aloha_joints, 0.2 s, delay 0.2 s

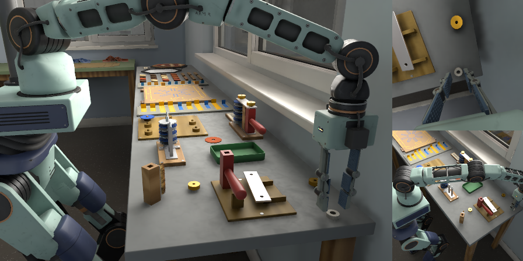R joints 35 76 19 39 -20 67 -112, 635 -332 35, 0 0 -100, 100 0 0, 36. Torso joints 336. Base. Camera 268 -857 384, 15 93 -33, 99 -16 -1
[0.608, 1.319, 0.327, 0.684, -0.346, 1.172, -1.954, 0.26, 0.336, 0.000, 0.000, 0.000]

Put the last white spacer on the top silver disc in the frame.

[0.605, 1.350, 0.325, 0.670, -0.347, 1.148, -1.956, 0.26, 0.336, 0.000, 0.000, 0.000]
